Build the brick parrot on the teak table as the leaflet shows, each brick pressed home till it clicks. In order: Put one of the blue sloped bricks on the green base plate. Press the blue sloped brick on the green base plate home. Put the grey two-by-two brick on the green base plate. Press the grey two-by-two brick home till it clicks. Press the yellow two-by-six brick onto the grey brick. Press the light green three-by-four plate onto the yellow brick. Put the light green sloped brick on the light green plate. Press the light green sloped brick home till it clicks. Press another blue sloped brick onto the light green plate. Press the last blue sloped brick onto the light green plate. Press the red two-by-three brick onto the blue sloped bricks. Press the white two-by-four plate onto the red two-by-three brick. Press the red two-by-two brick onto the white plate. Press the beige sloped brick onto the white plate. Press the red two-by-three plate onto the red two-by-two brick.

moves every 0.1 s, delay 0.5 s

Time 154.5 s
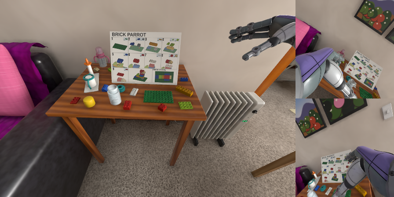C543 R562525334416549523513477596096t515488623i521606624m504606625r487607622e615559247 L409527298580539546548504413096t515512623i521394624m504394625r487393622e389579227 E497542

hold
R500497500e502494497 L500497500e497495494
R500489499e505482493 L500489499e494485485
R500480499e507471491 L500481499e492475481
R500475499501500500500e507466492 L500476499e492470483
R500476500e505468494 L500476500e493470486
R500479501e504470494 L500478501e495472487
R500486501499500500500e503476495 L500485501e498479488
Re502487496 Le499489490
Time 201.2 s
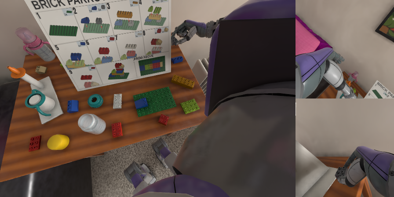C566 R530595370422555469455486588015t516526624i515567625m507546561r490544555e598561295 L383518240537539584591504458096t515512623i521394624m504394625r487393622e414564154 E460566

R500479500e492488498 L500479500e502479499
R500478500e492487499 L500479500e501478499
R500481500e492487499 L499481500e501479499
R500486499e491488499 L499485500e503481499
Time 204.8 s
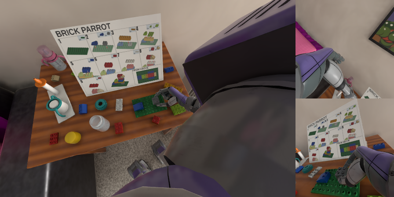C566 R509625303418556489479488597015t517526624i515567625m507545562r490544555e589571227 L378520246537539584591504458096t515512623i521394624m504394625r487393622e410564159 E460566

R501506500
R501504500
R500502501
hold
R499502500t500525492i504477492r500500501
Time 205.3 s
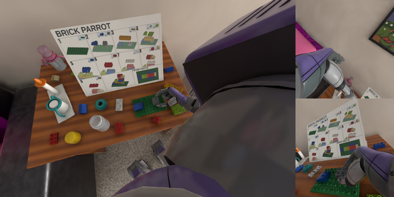C566 R509626303418556488478488597015t517526624i515567625m507545562r490544555e589572228 L378520245537539584591504458096t515512623i521394624m504394625r487393622e410564159 E460566

Rt501529490i505473490
R499501499t501533487i506469487e502499503
R499501499t501536485i505465484e505497504
R500502499t502540482i505462481
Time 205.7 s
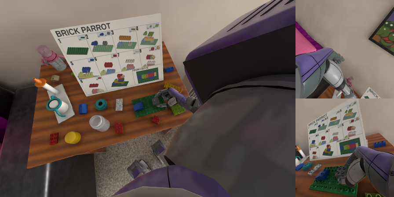C566 R509627303418556487476488596015t517526624i515567625m507545562r490544555e588573229 L378520246537539584591504458096t515512623i521394624m504394625r487393622e410564159 E460566

R501502499t502536484i506466484
R500504500t503539482i507462481
R500507500t503541480i506460479e501502504
R500509500e500503504
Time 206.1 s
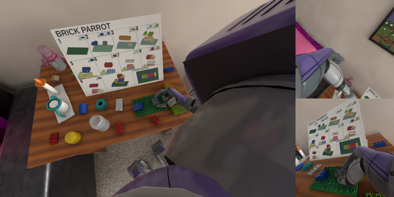C566 R509628303418556487476488596014t517526624i517567625m507545562r490544556e588573229 L378520246537539584591504458096t515512623i521394624m504394625r487393622e410564159 E460566

R499509500t501540481e497504502
R499508500e496504500
Rt500540480e496503500
hold
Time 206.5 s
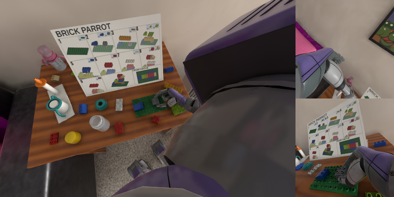C566 R509628303418556487476488596014t517527624i516567625m507545562r490544556e589573230 L378520246537539584591504458096t515512623i521394624m504394625r487393622e410564159 E460566

hold
R499503500
R499499500
R499498500
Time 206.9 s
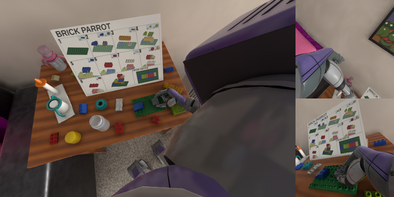C566 R509629303418555487476488596013t521528624i517568625m507545562r490544556e589573231 L378520246537539584591504458096t515512623i521394624m504394625r487393622e410564159 E460566

hold
Rt502537483i506461482
Rt501530488i505468487m500501499r500500499
Rt501520494i503478493
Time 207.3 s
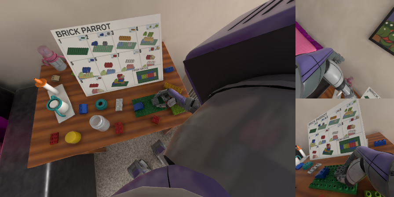C566 R509630303418556487476488596013t520529624i517568625m507545562r490544556e589573231 L378521246537539584591504458096t515512623i521394624m504394625r487393622e410564159 E460566

Rt500507498i501492498m500500499
R500500500t501500500i501500500m500499501r500500501
Rt500500499i500501500r500500501
Rt500499500i501502500
R500499500t500499500i501502500
R501498501500500499500t499494500i500505500m500500502r500499501
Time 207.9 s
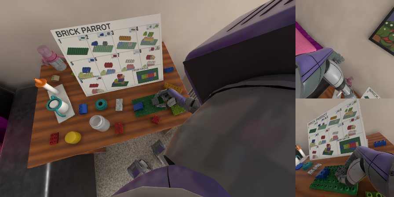C566 R509629303418556487476488596014t518528624i515568625m507546562r490544555e590573231 L378520246537539584591504458096t515512623i521394624m504394625r487393622e410564159 E460566

R501494501500500496500t498492500i500507500m500499506r500498505
R500489499501500494500i499504500r500499505
R499486499502500492500t498497500i499500500m499500506r500499505e523481515
R498484500503500493500m499500506r500499505e514486509
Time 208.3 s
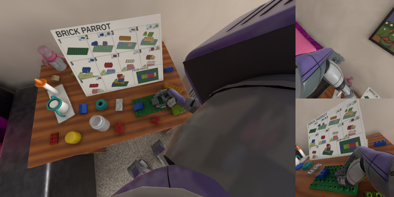C566 R509629303418556487476488596017t518526624i515570625m507545562r490544556e590573231 L378520246537539584591504458096t515512623i521394624m504394625r487393622e410564159 E460566

R495486503505500492500i500499500r500499504e489504484
R494493506505501488500m500500502r500499504e466521466
R494499508504502485500t499500500m500500502e461525469
R495498509505502484500e467521481
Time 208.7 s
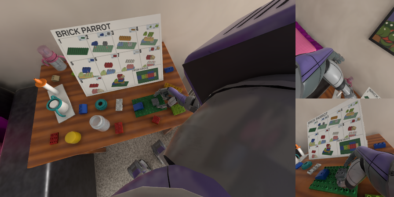C566 R509627303421560487476489596027t517519624i515577625m507544567r490542560e595569235 L378520246537539584591504458096t515512623i521394624m504394625r487393622e410564159 E460566

R495497510505501484500e474518491
R496499509505501485500e479516496
R497501505503501491500e490509500
R499504501e501502503
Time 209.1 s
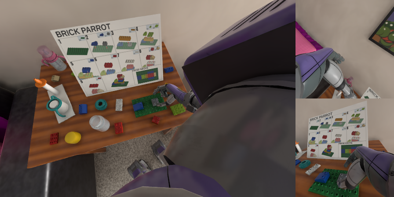C566 R508622304430571491474486596027t516518624i515575625m506544573r490541565e592569230 L378520246537539584591504458096t515512623i521394624m504394625r487393622e410564159 E460566

R500506501e505499505
R501508500e506498505
R500509499t498500501e506498505
R500510499t497499501e505499505
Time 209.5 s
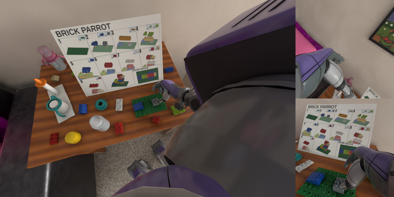C566 R507621308448585498474486595027t515518624i515576625m506543574r490540566e580578224 L378520246537539584591504458096t515512623i521394624m504394625r487393622e410564159 E460566

Rt496498501
Rt495497501
R499503500t493496501
R499497500501500500500e505497502
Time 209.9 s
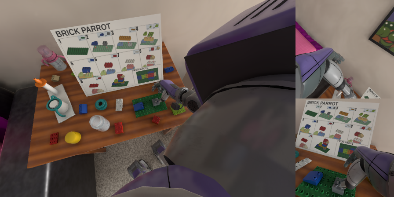C566 R506623309450586499474485595025t517519624i515576625m506543574r490540566e581578226 L378520246537539584591504458096t515512623i521394624m504394625r487393622e410564159 E460566

R500491500500499505500t492495501e517491510
R501486500498499509500t495496500e524486515
R502485501498499511500t501500500e525484516
R502486501498498511500t503502499e522484515
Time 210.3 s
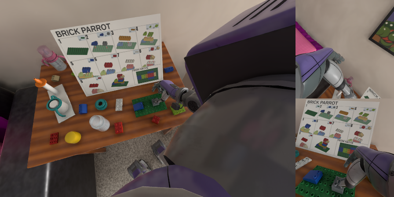C566 R506624309450586499473486595024t519521624i515576625m506543574r490540566e583577228 L378520246537539584591504458096t515512623i521394624m504394625r487393622e410564159 E460566

R501492500498499507500e513490510
Rt502501500e505496504
Rt501500500
hold
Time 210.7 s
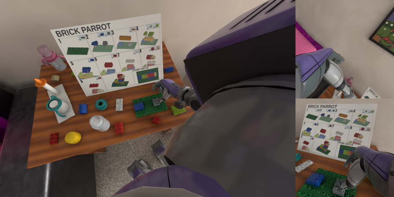C566 R507620309445583497473486595028t511516625i515576625m506543574r490540566e589574231 L378520246537539584591504458096t515512623i521394624m504394625r487393622e410564159 E460566

hold
Lr500502500
Li501500500m501500500r500520501
Li502500500m502500500r501552487
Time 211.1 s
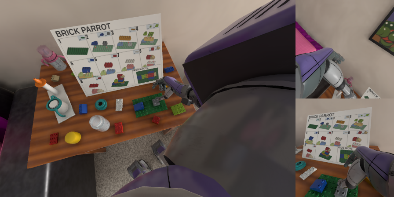C566 R507616309437577494474486595026t514518624i515576625m506543574r490540566e595570236 L378520246537539584591504458096t515512623i521394624m504394625r487393622e410564159 E460566

Lr502563458
Li502500500r502543447
Lr502515460
Lr501502485
Lr500500494
hold
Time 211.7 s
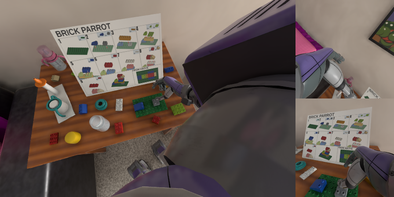C566 R507616309437577494474486595026t515518624i515576625m506543574r490540566e595569236 L378520246537539584591504458096t515512623i522395624m505394625r488431617e410564159 E460566

Rt500497501i501504501m500500504
Rt500488501i501512501m499504521
Rt500477500i504520501m498527543
Rt501474498i506524498m499552545
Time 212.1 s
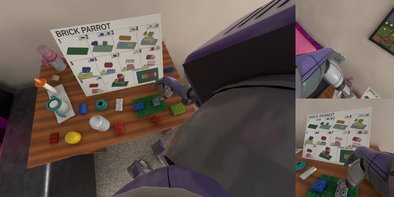C566 R507616309437577494474486595026t515518624i515576625m506543574r490540566e595570236 L378520246537539584591504458096t515512623i524395624m506394625r490460569e410564159 E460566

Rt501481497i504515498m501553528
Ri505510498m502539508
Rm502518500
hold
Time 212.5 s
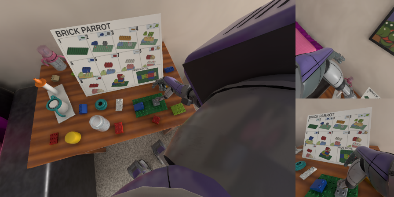C566 R507616309437577494474486595032t514514625i516580626m506543581r490540566e595570236 L378520246537539584591504458096t515512623i524395624m506394625r490460566e410564159 E460566

hold
Rm500501500 B500500499
B498502492
B496506481
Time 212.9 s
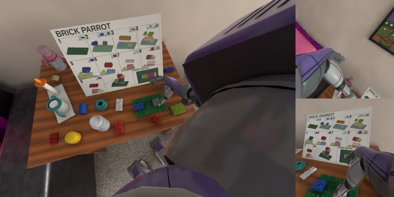C566 R507616309437577494474486595096t516489623i521603625m506599626r490540566e595570236 L378520246537539584591504458096t515512623i524395624m506394625r490460566e410564159 E460566

B494509468
B493513456
B491515447
B489518439
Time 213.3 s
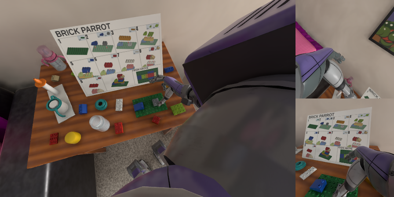C566 R507616309437577494474486595096t515488623i524606624m507606625r490540566e595570236 L378520246537539584591504458096t515512623i524395624m506394625r490460566e410564159 E460566

B488520432
B488522425
B488522422
R499500501 B487523421
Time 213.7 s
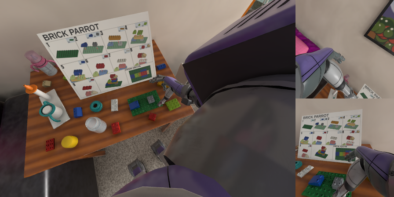C566 R507616309437577494474486595096t515488623i524606624m507606625r490540566e595569238 L378520246537539584591504458096t515512623i524395624m506394625r490460566e411564158 E460566

B487523422
B487522426
B488520430
B490518436
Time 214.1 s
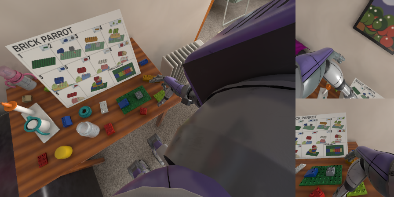C566 R507616309436577494474485595096t515488623i524606624m507606625r490540566e595569240 L378520246537539584591504458096t515512623i524395624m506394625r490460566e412564158 E460566

B491516445
B492513456
B494509468
B497505479
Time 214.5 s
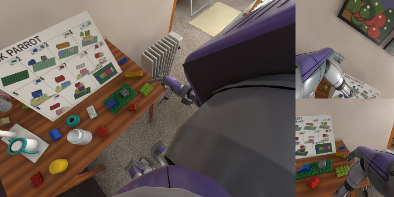C566 R507616309436577494474485595096t515488623i524606624m507606625r490540566e595570240 L378520246537539584591504458096t515512623i524395624m506394625r490460566e412564158 E460566

B499502491
hold
hold
hold
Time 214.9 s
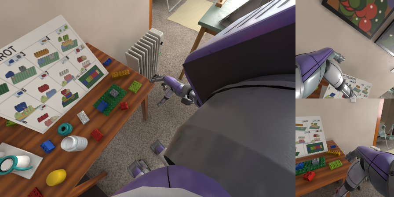C566 R507616309437577494474485595096t515488623i524606624m507606625r490540566e595570238 L378520246537539584591504458096t515512623i524395624m506394625r490460566e411564159 E460566

hold
hold
hold
hold
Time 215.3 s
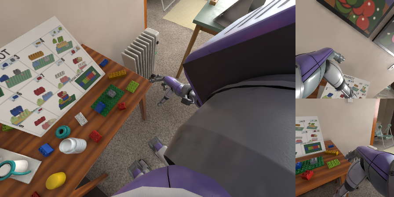C566 R507616309437577494474486595096t515488623i524606624m507606625r490540566e595570236 L378520246537539584591504458096t515512623i524395624m506394625r490460566e410564159 E460566

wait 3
R491499505500500495500t500512502i500492501m500494500
R481497512501500489500t500517502i500487501m500489500
R472494519501500487500t500517501i500486500m500488500
R467494523501500487500t500512500i500489500m500488500
R462494527501501487500t499512500i500488500m500488500
R459494529501501487500i500487500m500488500
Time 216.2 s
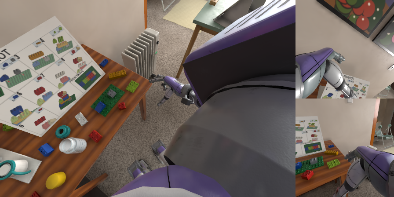C566 R506616309437578494473486595096t515488623i524606624m507606625r490540566e595570236 L378520246537539584591504458096t515512623i524395624m506394625r490460566e410564159 E460566

R457493529501500487500t500507500i500495500m500488500e452527562
R457494529501500487500i500495500m500495500e454517564
R458495530501500486500t500498500i500499500
R458496529501500487500t500507499i500494499m500497499r500500499
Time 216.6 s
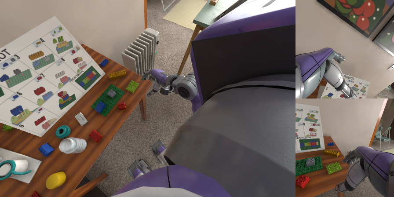C566 R494614317453588496471489595067t515508624i524589625m507591625r490540566e579586242 L378520246537539584591504458096t515512623i524395624m506394625r490460566e410564159 E460566

R459497527502500488500t500501500i500499500m500498500r500499500e455494550
R461499525502500487500t501508499i500496500m500496499r500500499e459489547
R469505522501501487500t500498500i500502500m500500501r500500501e463489534
R476510516501500489500i500501500e472489525
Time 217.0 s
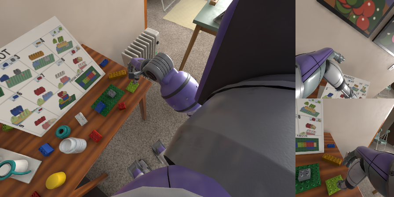C566 R477612330470595497471494595048t515516624i524579625m506579625r490540566e558599266 L378520246537539584591504458096t515512623i524395624m506394625r490460566e410564159 E460566

R486514508501500492500e490492518
R496515503501500496500e500496509
R500510500
hold
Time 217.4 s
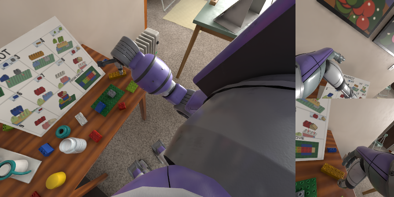C566 R461612341490599499470498595041t515520624i524575625m506577625r490540566e536598286 L378520246537539584591504458096t515512623i524395624m506394625r490460566e410564159 E460566

R500500500500500500500
R500500500
R500502500
R500510500
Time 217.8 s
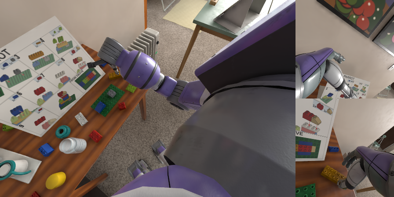C566 R456618345500600500470500595045t515517624i524577625m507578626r490540567e529594294 L378520246537539584591504458096t515512623i524395624m506394625r490460566e410564159 E460566

R500518500
R500521500500499500500
R500519500
R500512500
hold
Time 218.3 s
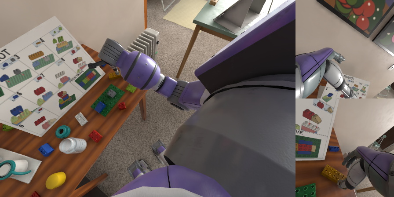C566 R456618345500600500470500595045t515517624i524577625m507578626r490540567e530594294 L378520246537539584591504458096t515512623i524395624m506394625r490460566e410564159 E460566

hold
hold
R500507500
R500513500
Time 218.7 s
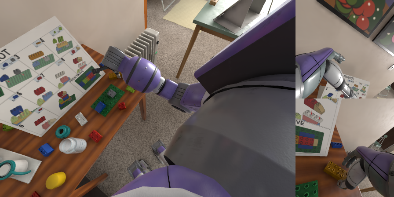C566 R456626345500600500469500595045t515517624i524577625m507578626r490540567e531595292 L378520246537539584591504458096t515512623i524395624m506394625r490460566e410564159 E460566

R500510500
hold
hold
R501499500t500505500i500495500m500495500
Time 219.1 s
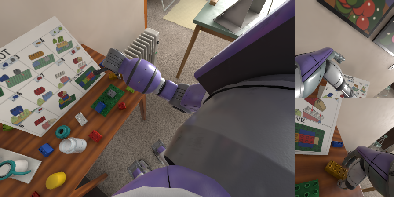C566 R456627345500600500469500595045t515517624i524577625m507578626r490540567e531596292 L378520246537539584591504458096t515512623i524395624m506394625r490460566e410564159 E460566

R501497500
R500497501m500495500
R500498501t500504500i500496500m500495500
R500499500i500496500m500495500
Rt500503500i500496500m500495500
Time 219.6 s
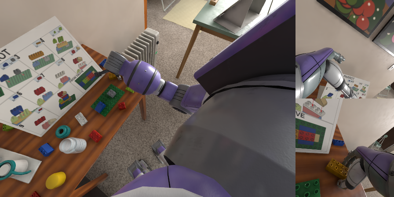C566 R456630345500600500470500595045t515517624i524577625m506577625r490540567e532596291 L378520246537539584591504458096t515512623i524395624m506394625r490460566e410564159 E460566

Rt500503500i500496500m500495500
Rt500499500i500496500m500499500
Ri500498500
R500501500t501516496i499494498m499492497r500500498
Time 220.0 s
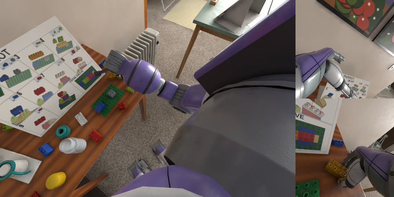C566 R456629345500600500469500595035t515522624i524572625m506571625r490540567e532596291 L378520246537539584591504458096t515512623i524395624m506394625r490460566e410564159 E460566

Rt503534488i498487495m499484493r500500497
R500501500t505544480i497480493m499479490
Rt505542481r500500497
Ri498479493m499479490r500500497
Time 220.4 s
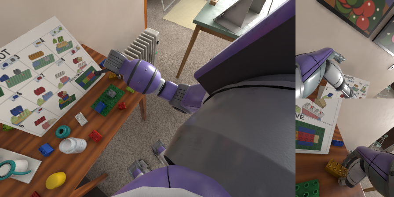C566 R456629345500600500469500595029t515523624i524567625m506567626r490540567e532596291 L378520246537539584591504458096t515512623i524395624m506394625r490460566e410564159 E460566

hold
R500501500r500500497
hold
Rr500501497
